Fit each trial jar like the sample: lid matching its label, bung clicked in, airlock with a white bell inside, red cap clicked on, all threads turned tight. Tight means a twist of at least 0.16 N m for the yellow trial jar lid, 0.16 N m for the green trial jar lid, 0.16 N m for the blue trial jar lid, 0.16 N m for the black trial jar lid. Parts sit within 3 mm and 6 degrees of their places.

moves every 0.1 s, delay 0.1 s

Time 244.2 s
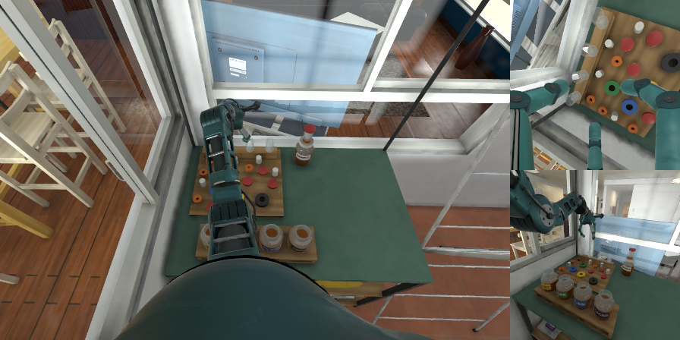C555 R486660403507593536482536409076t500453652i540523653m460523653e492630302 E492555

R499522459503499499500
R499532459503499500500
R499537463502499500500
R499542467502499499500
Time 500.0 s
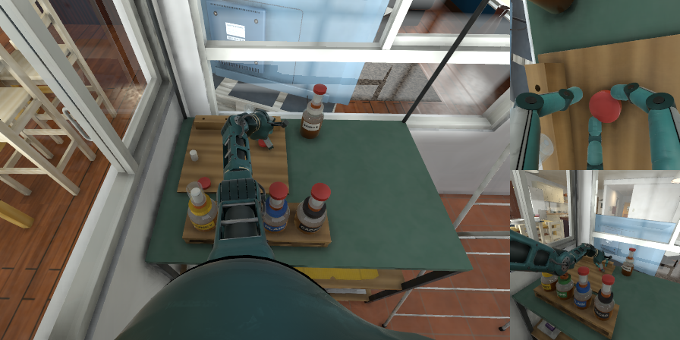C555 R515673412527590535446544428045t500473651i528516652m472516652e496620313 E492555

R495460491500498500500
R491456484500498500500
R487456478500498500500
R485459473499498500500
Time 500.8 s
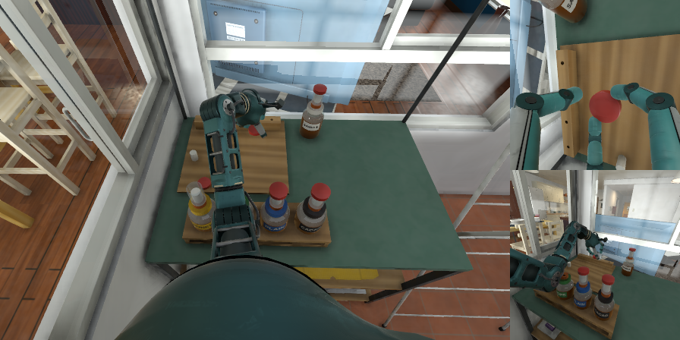C555 R504639393524590537450544425045t500473651i528516652m472516652e492631302 E492555

R477476461499498500500
R477478460
R477480459499499500500
R477482458499499500500
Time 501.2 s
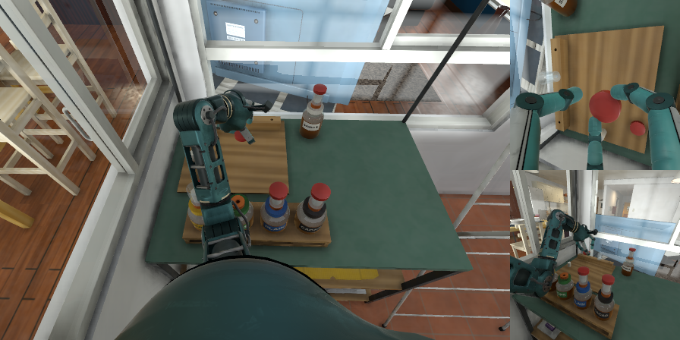C555 R494629375523590538453544424045t500473651i528516652m472516652e486634297 E492555

R476484458499499500500
R475486458499499500500
R475487457499499500500
R475488456
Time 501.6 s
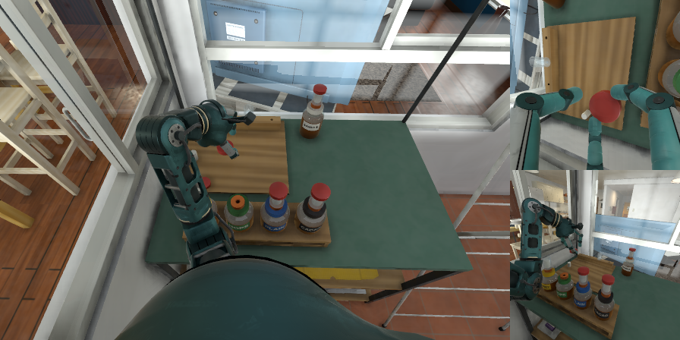C555 R483622356522590539455544423045t500473651i528516652m472516652e478635291 E492555

R475489456499500500500
R475491456499499500500
R474493456
R475495458
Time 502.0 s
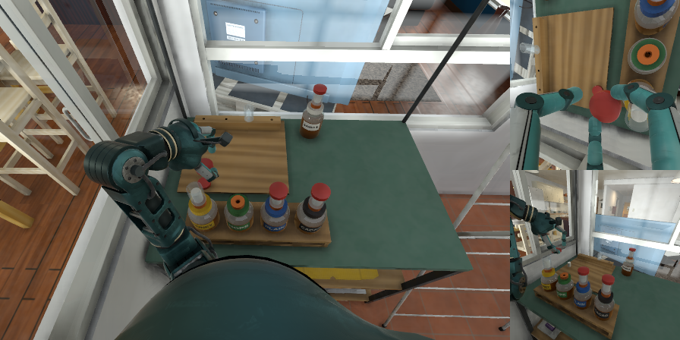C555 R473617337521590539456544422045t500473651i528516652m472516652e468635282 E492555

R481498467
R487501477
R494502489
hold
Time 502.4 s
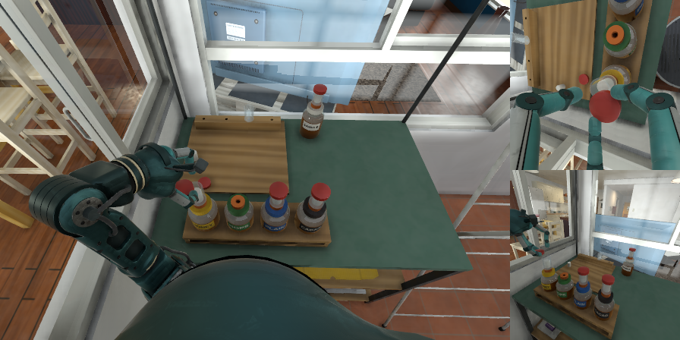C555 R465617324521590539456544422045t500473651i528516652m472516652e463635276 E492555

hold
hold
hold
hold
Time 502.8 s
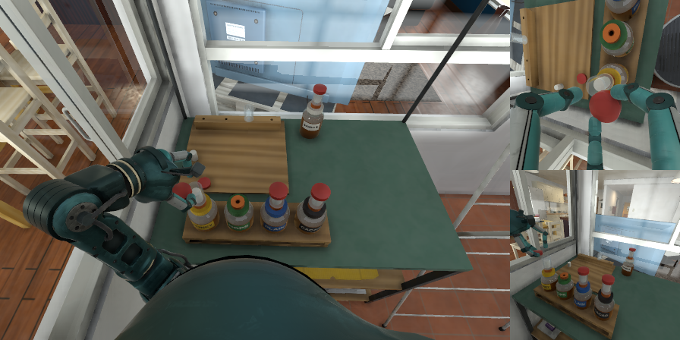C555 R465617324521590538456544422045t500473651i528516652m472516652e463635276 E492555

hold
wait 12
R506501509
R512503517
R512507516
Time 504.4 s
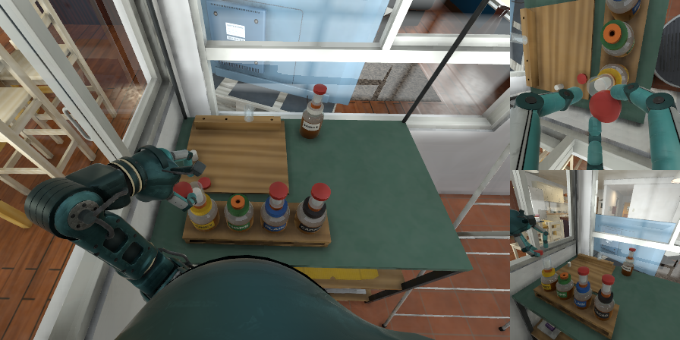C555 R467617326521590538456544422045t500473651i528516652m472516652e465636278 E492555

R508509511
R503509505
R500509501
R500509500
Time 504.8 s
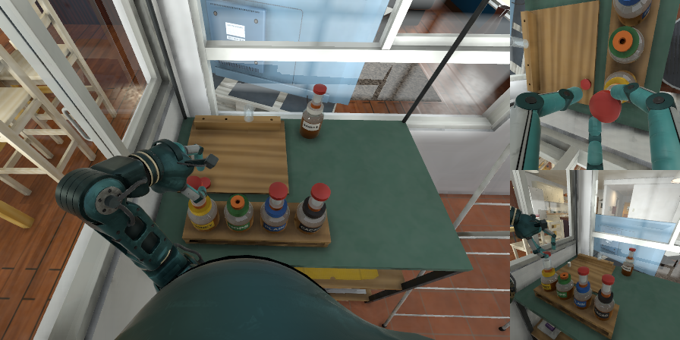C555 R470621330521590538456543421045t500473651i528516652m472516652e469638277 E492555

R500508500
R500505500
hold
hold
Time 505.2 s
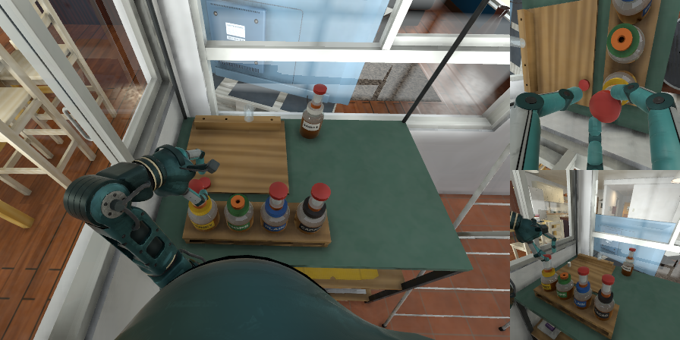C555 R470624330521590538456544422045t500473651i528516652m472516652e471640276 E492555

hold
hold
R500501500
Rt500499500i494497498m506497498
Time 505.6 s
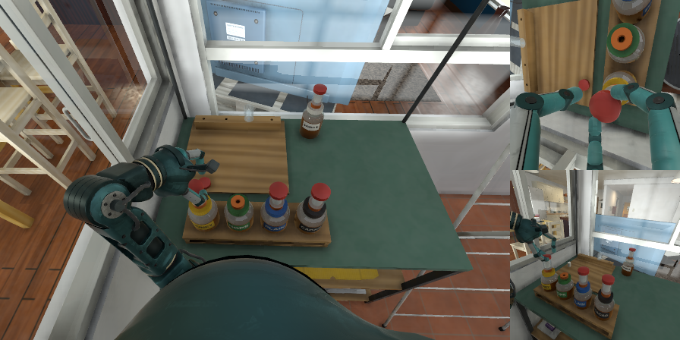C555 R470624330521590538456544422045t500473651i528516652m472516652e471640276 E492555

Rt500495501i499499500m501499500
Rt500491502i503502501m497502501
Rt500491502i504502501m496502501
Ri504502500
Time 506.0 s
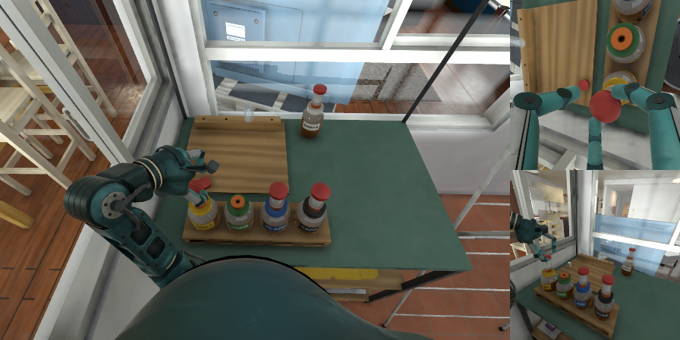C555 R470624330521590538456544422052t500466652i530517653m470517652e471640276 E492555

Rt500498500
R501499500
R501492500
R500486500
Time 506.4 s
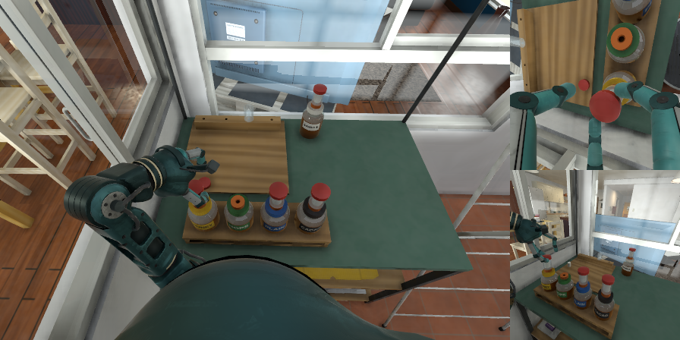C555 R470624330521590538456544421058t500463652i533519652m468518653e470639277 E492555

R499489500
Ri499500500
hold
hold
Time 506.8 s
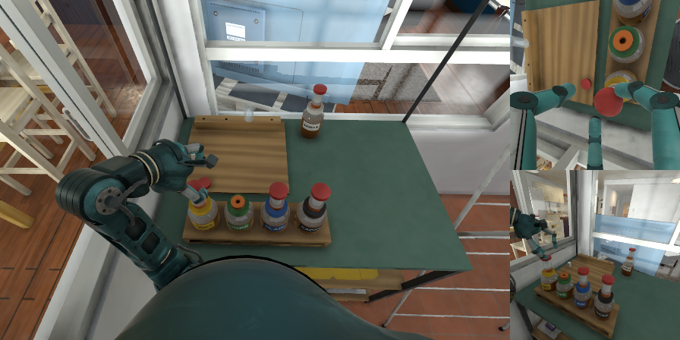C555 R470620330521590538456544422058t500463652i532519652m468518653e468637278 E492555

Rt500506500i496497500m505497500
R500501500t500511500i491495500m510494500
R499501499t500512500i490494500m511494500
R499501499t500511500i490494500m510494500
R500501499t500503499i496498499m504498498
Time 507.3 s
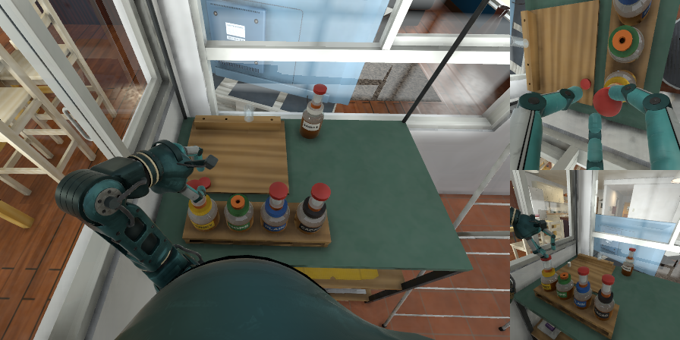C555 R469621330521590538456544422034t500476652i523513653m478513653e468638278 E492555

R500501499t500506498i492495497m508495497
R499501499t500502500i497498500m502499500
R499501500t500503500i497498500m503498500
R499501500t500504499i495497498m505497498
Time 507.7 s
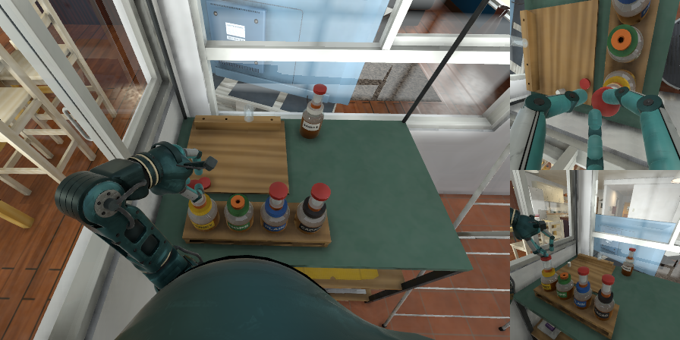C555 R469621330521590538456544422024t500480652i517510652m483510652e468638277 E492555

R500501499t500499500i499500500m501500500
R500501499t500498501i502501501m498501501
R499502499
R499505500t500499501
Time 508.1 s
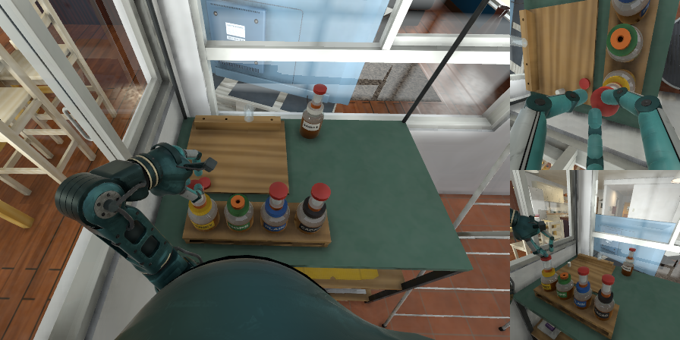C555 R469622329521590538456544422024t500479652i517510652m483510652e469638277 E492555

R500508500
R500511500
R500514500i502501502m498501502
R500513501
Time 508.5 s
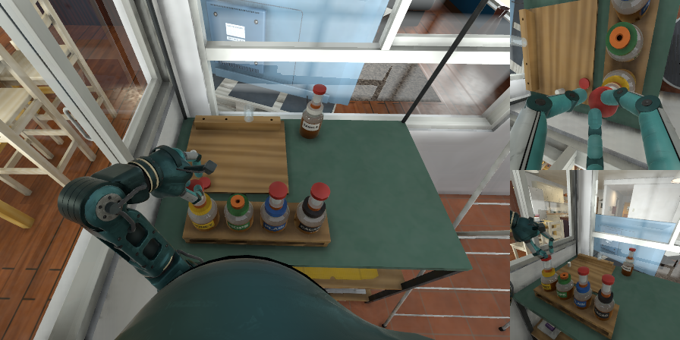C555 R469623330521590539456545422019t500479653i514508649m486508650e470640276 E492555

Ri505503504m494503504
R500505502i508505505m492505505
R500499502i510506506m490506506
R500493502i511506506m489506506
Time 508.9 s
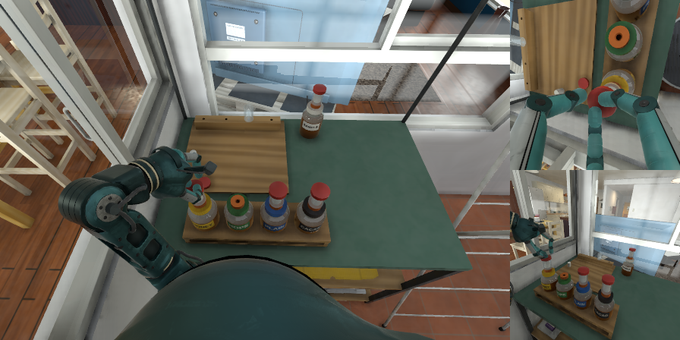C555 R469623329521590538456544422019t500479653i514508651m486508651e469639276 E492555

R501490501i510506505m489506505
R501493500
Ri498499499m502499499
Ri496497497m505497497
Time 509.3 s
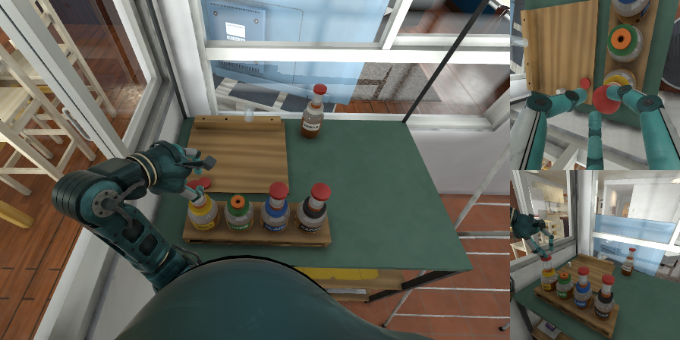C555 R469620329521590538456544422033t500479653i523513655m477513655e467637278 E492555

hold
R500499500t500498500i499500498m501499498
R500496500t500493500i505503500m494503500
R501492502t500487500i511506500m489506500
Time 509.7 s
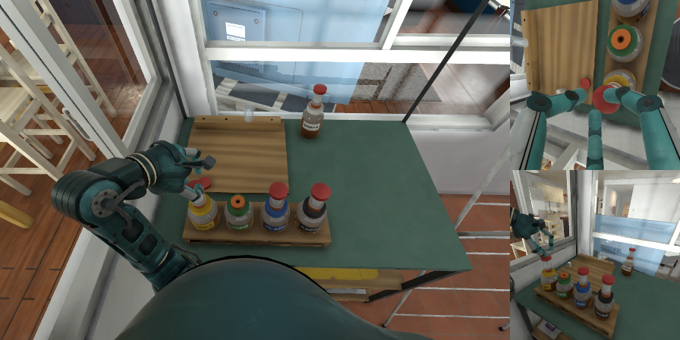C555 R469619329521590538456544421030t500477653i520512652m480511652e467637278 E492555

R505487513501499499500m490506500
R509484527502497499500
R513487538503495499500
R516493545504494498500
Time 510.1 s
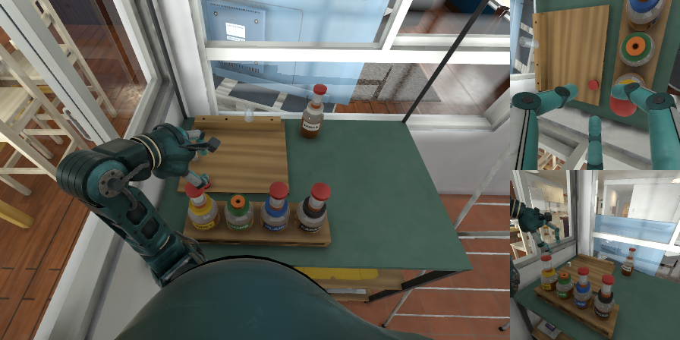C555 R473614340521589541460546421051t500466653i529517652m471517653e468633287 E492555

R517497547505493498500
R516500547506493498500
R515503547506493498500
R515506547505494498500
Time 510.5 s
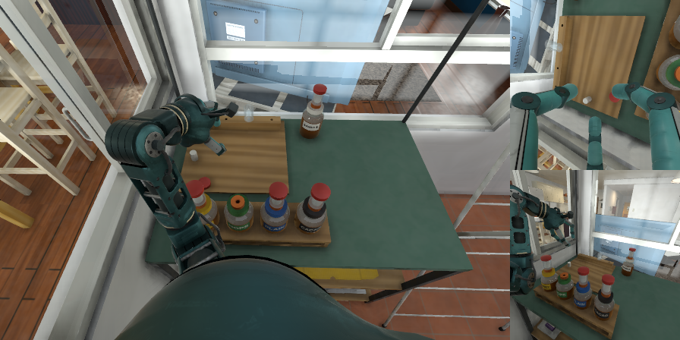C555 R479613361520585549470553421052t500466653i530517652m470517653e477633294 E492555

R516508547505494499500
R515510547505494499500
R515513547505494499500
R514515547505494499500
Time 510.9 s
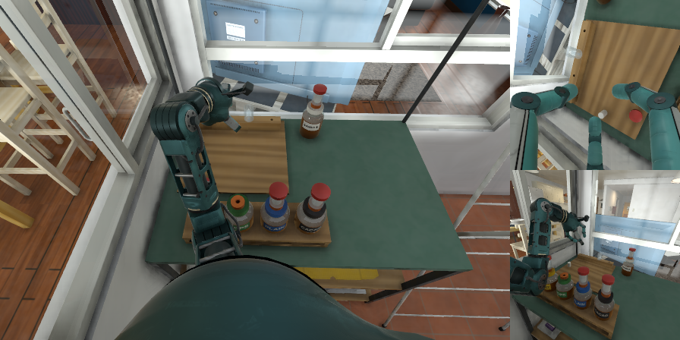C555 R486617382517582555478558422052t500466653i530517652m470517653e486632298 E492555

R513518545505495499500
R512520544504495500500
R511523543504495500500
R511525543504496500500
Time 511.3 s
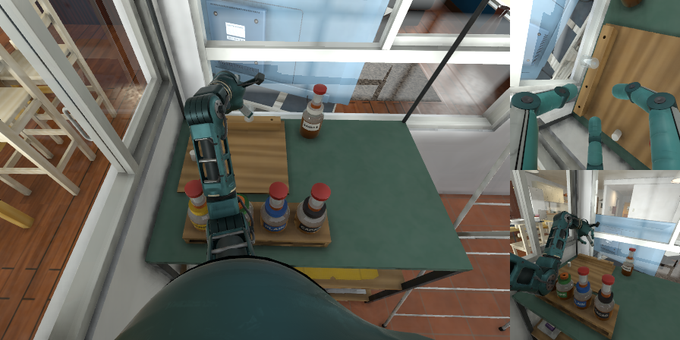C555 R492626402514579560484562423052t500466653i530517652m470517653e492631302 E492555

R510528541504497500500
R509530540503497499500
R508533538503497499500
R507533535
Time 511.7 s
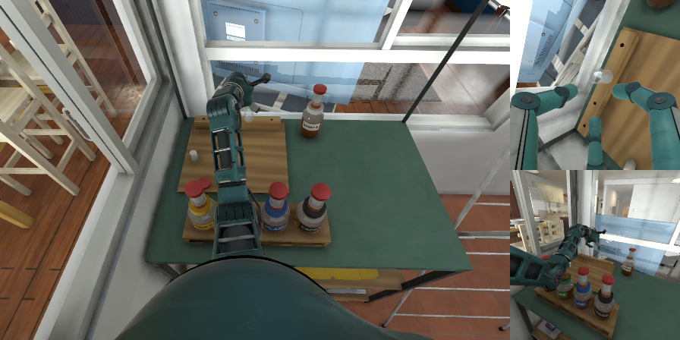C555 R496638420512576564487565425052t500466653i530517652m470517653e495626308 E492555

R504528526
R502520517501499500500
R500511508
hold
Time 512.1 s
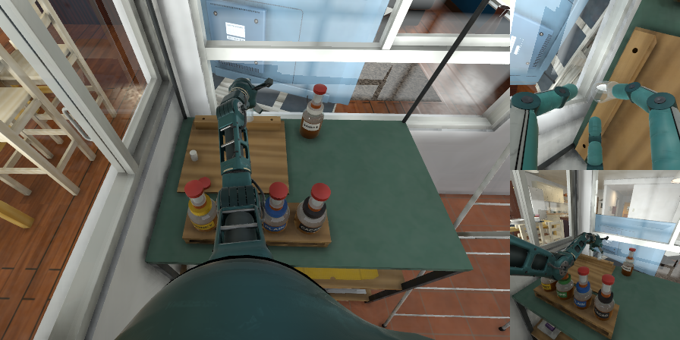C555 R498647428511576564488565425052t500466653i530517652m470517653e496621312 E492555

hold
hold
hold
R501510508
R503518515500500501500
